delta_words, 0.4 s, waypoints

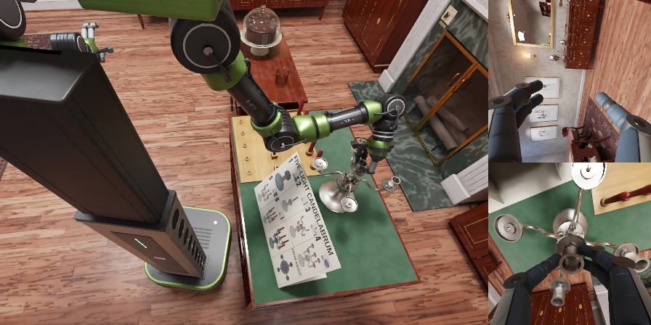R 447 761 472, 0 100 0, 3 0 100, 23, tips 0 -20 144, 12 21 146, -12 20 146. L -558 585 926, -12 18 98, 2 98 -18, 80, tips 0 49 146, 12 -48 147, -12 -48 147. Base. Camera 1817, 2 85 53, 100 -2 0

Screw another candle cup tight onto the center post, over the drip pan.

R away 2 ccw 47t500501499i500500500m500500500 L right 0 tipaway 0 open 1t500500500i500500500m500500500 B500500500
